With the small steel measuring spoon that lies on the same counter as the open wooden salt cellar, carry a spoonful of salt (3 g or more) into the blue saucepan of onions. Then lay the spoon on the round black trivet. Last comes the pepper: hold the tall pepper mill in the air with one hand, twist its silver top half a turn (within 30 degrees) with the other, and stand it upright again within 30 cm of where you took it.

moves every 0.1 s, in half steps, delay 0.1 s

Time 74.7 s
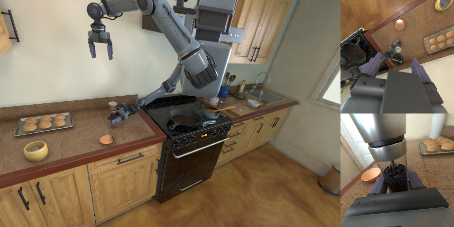C528 R405668508433515427426500568053e511608576 L411550480505600507400505506084e477478432

L509532511504464495500
L510532510505466494500
L509530509505466494500
L507530510504464495500
L509532511502464494500
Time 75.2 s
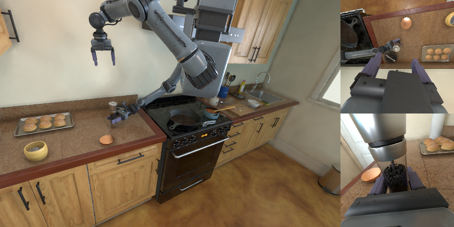C528 R405668508433515427426500568053e511608576 L413559482507599512405510472084e471483425

L510532510502464494500
L509532511504464495500
L507532510504464495500
L509532511504466495500
L509532511504466495500
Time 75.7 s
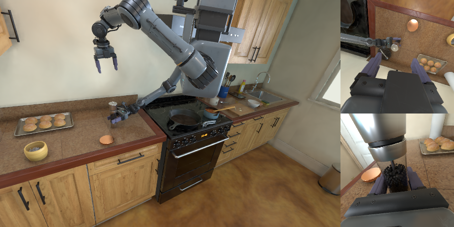C528 R405668508433515427426500568053e511608576 L416568485507598517421516441084e465490419

L509532511504464495500
R500498500 L507532510504464495500
R500484503 L507532510504464495500
R500470503502500501500 L509532509505464494500
R509462501509500504500 L507530510505466494500
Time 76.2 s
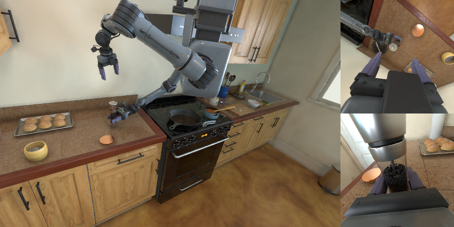C528 R405665508433515427426500568053e512608577 L418577488505597523446522419084e460498413

R518460499517500507500 L507530510504466495500
R528464496522500511500 L509532511504464495500
R532470493523500512500 L507532510504464495500
R529474494525500510500 L507532507504466495500
R524476495523500509500 L507532510504464495500
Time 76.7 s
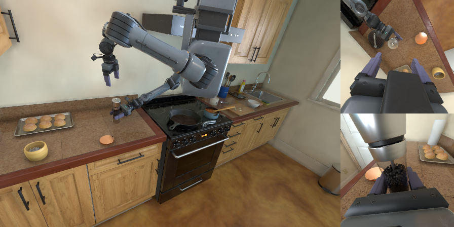C528 R411657508432522431427483566052e519604586 L420585491502596527475526407084e457507408

R518482496516500509500 L507532510502464494500
R514488498509500504500 L507532510502466494500
R506494499503500502500 L509532509504464495500
R500498500502500501500 L506530509504464495500
L506532509504464495500
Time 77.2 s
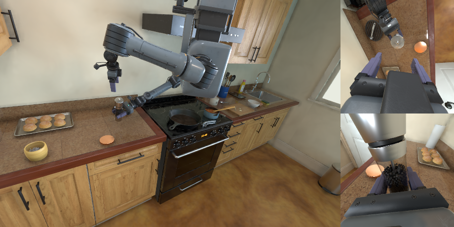C528 R415653507430527434429470563052e522601590 L422594494497595530512530405084e454515406

L507534510504464495500
R499498502 L509532509504466495500
L507530507504466495500
L506532509504464495500
L507532510504464495500
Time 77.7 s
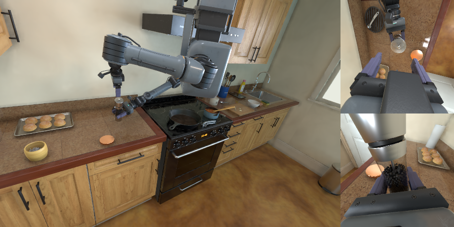C528 R415653507430527434429470563052e522601590 L424603496491595531545531416084e453524406

L509530509504468495500
L505526506504472495500
L504520505502476497500e499510509
L502514504501484498500
L500508503501492498500
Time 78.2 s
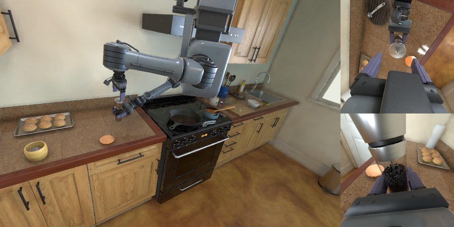C528 R415653507430527434429470563052e522601590 L426610498487594530567531433084e452530407

hold
hold
hold
L498512506
L498528513
L499542519
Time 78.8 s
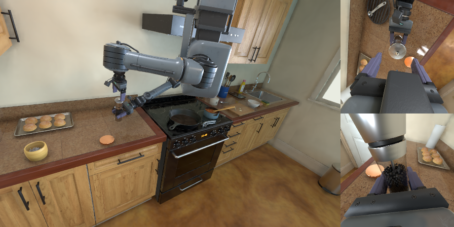C528 R415653507430527434429470563052e522601590 L426612499486594530569531434084e452531408

L498546520
L495542516
L495538514
L495536511
L496534512
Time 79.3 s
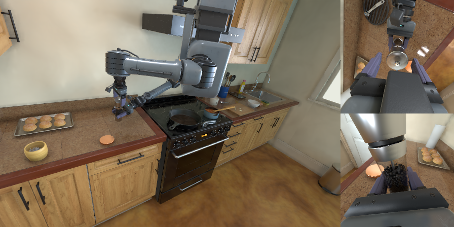C528 R415653507430527434429470563052e522601590 L425624504487594530569531434084e451538414

L496530509
L497524508
L496512505
L499504502
hold
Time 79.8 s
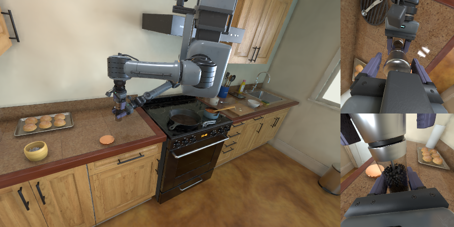C528 R415653507430527434429470563052e522601590 L424631506487594530569531434084e452543417

L500500500500500500460
L500500500500500500460
L500500500500500500460
L500500500500500500460
L500500500500500500460
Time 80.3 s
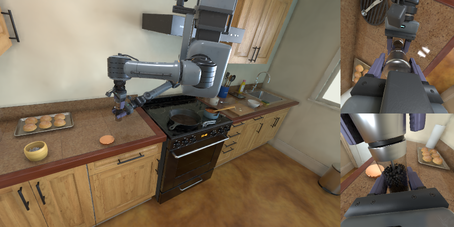C528 R415653507430527434429470563053e522601590 L424631506487594530569531434060e452543417

L500500500500500500490
L500500500500500500490
L500500500500500500490
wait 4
L499500502496526509500
L499500502493554517500
L500498500488576523500e499460514
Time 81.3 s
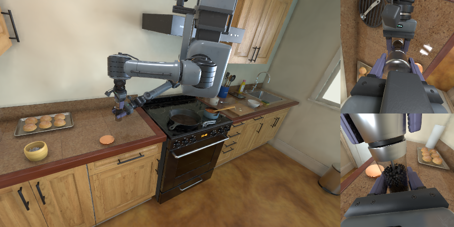C528 R415653507430527434429470564052e522601590 L424631506486594530563532429060e452542417

L500498500486590529500
L500500500485596531500
R500500500503498500500 L500500500485596531500
L498500499485596531500
R500498500 L497500500485598531500e507454525
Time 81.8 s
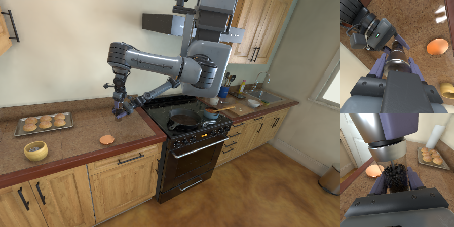C528 R415653507430527434429470563053e522601590 L424631506487594530471525408059e452532421

L500500500485598531500
L500498500485598531500
L500500500487598532500
L498500499487596532500e507476517
L498500499485596531500e503494507
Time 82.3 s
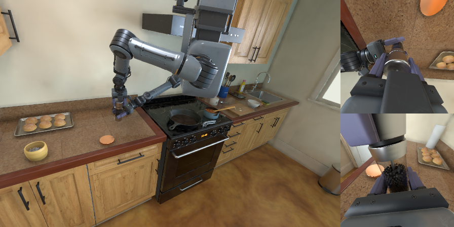C528 R415653507430527434429469563052e522601590 L424631506487594530405497469059e454521427

L497500500485598531500e499506502
L499500502487598532500e500500500
L499500502487594532500e501498506
L499500502488578526500e500500503
L499500502491558519500
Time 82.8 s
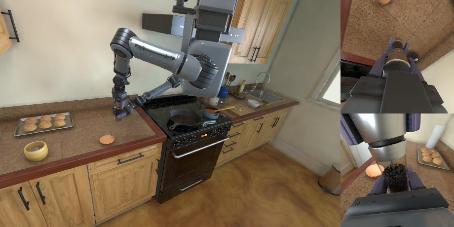C528 R415653507430527434429469563052e522601590 L424631506487595530422472556059e454520428

L498500499495530511500
L500500500499510504500
hold
hold
hold
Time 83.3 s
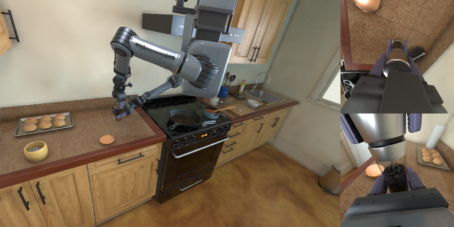C528 R415653507430528434429469563052e522601590 L424631506487594530436469570059e454519429

hold
hold
hold
hold
hold
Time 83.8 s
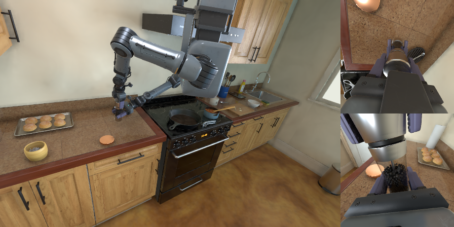C528 R415653507430528434429469563052e522601591 L424631506487595530436469570059e454519429

hold
hold
hold
hold
L499500502499500502524
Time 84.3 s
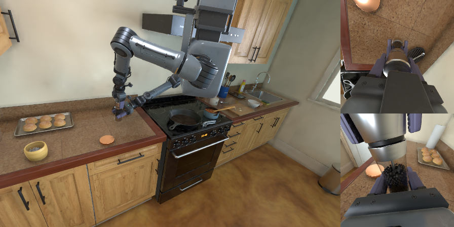C528 R415653507430528434429469563052e522601591 L424631506487594530436469570059e454519429

hold
hold
hold
L498500499500500500500
hold
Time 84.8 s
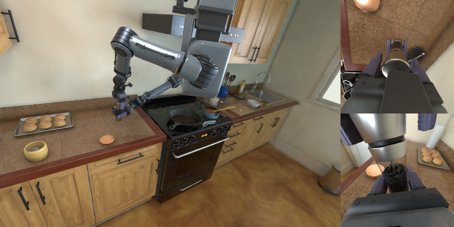C528 R415653507430528434428469563052e522601591 L424631506486595530436469571084e454519429

hold
L502488497
L504472491
L506450485
R500500500498500499500 L510432480
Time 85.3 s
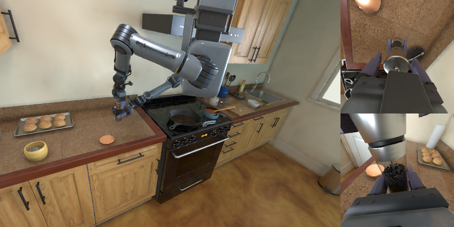C528 R415653507430528434428469563052e522601591 L424627505486595530436469570083e455517428

R494504501494500498500 L509426477
R484510501486500495500 L509430477
R473518503479500492500 L509444481
R466524505474500488500 L504462488
R466528505471502486500 L504480495
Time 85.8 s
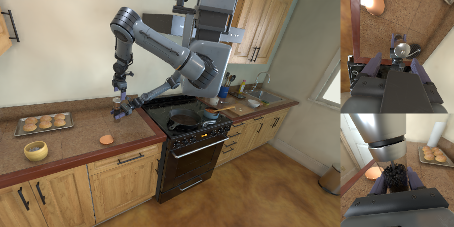C528 R411656507431523431427481566052e520603588 L427609499486595530436469570083e458503419

R466528505472502487500
R476534502480500490500
R486536502489500495500
R497530500
R500522500500500500540
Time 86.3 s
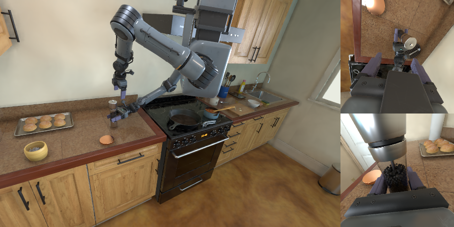C528 R405665508433515427427500568052e512607578 L427607499487595530436469570083e459502418

R499512502500500500540
R500504500500500500540
R500500500500500500540
R500500500500500500540
R500500500501500498529
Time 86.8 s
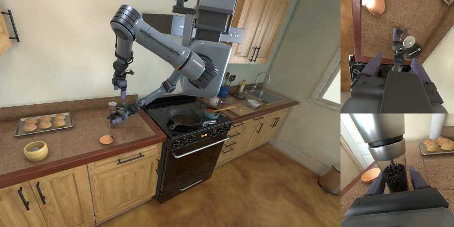C528 R405667508433515427427500568072e511608576 L427607499487595530436469570083e459502418

hold
hold
hold
hold
hold
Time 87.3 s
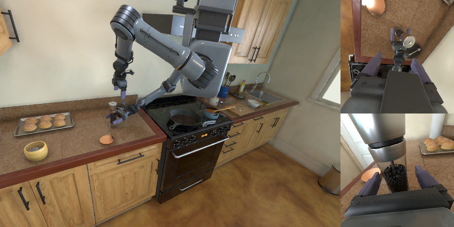C528 R405667508433515427427500568094e511608576 L427607499487595530436469570083e459502418

hold
hold
hold
hold
hold
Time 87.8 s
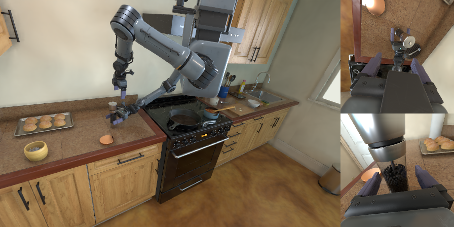C528 R405667508433515427427500568094e511608576 L427607499487595530436469570083e459502418

R511500513
R523498526
R538496543e539494531
R548492550 L500500500
R552486555
